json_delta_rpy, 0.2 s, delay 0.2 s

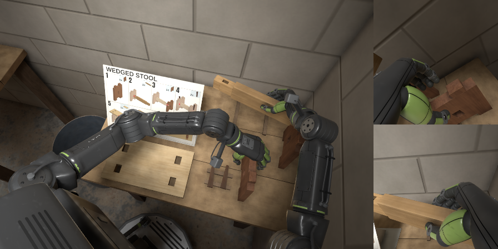R 681 -52 345, -14 65 -75, 98 22 0, 21, tips 18 35 123, 23 70 125, 4 70 124, -12 82 122, -28 84 109. L 514 -125 260, 1 -14 -99, -48 87 -13, 52, tips 15 -14 124, 21 -80 125, 4 -80 125, -12 -81 122, -27 -82 109. Base. Camera 203 -159 1036, 33 32 -89, 67 -74 -2

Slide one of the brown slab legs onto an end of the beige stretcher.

{"right": {"grip": 0.06}, "left": {"position": {"x": 7.8, "y": -0.1, "z": -2.6}, "rotation": {"roll": 2.0, "pitch": 0.9, "yaw": 0.4}}}
